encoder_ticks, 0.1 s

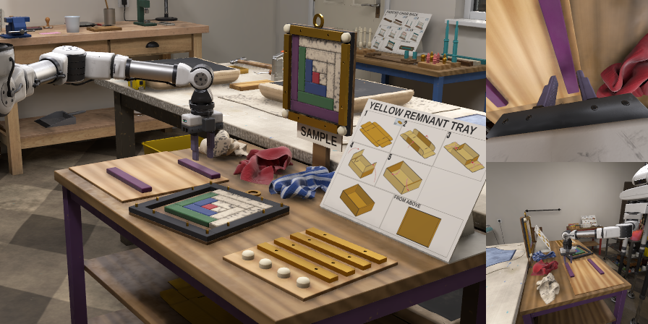R joints -43 93 97 79 86 83 55, 839 39 63, 0 -1 -100, 100 -1 0, 38. Torso joints 633. Base. Camera -234 -1726 642, 54 79 -28, 83 -57 0
1559,3102,3154,2946,3022,2994,2677,38,633,0,0,2048

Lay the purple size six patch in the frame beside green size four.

1557,3100,3156,2946,3024,2992,2677,38,633,0,0,2048
